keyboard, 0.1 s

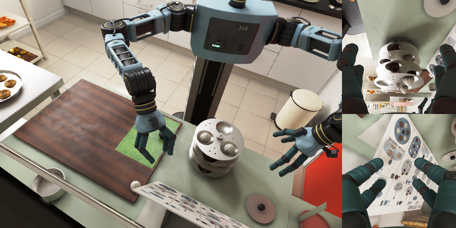R 13 579 338, 29 80 -53, 88 -1 48, 43, tips 19 -30 131, 19 30 131, -19 30 131, -19 -30 131. L 403 585 363, -35 92 14, -37 0 -93, 112, tips 19 66 131, 19 -66 131, -19 -66 131, -19 66 131. Base. Camera 776, 7 76 65, 100 -9 0

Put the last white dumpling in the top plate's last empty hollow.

R> a21 f15 s2 k1 q1 l1
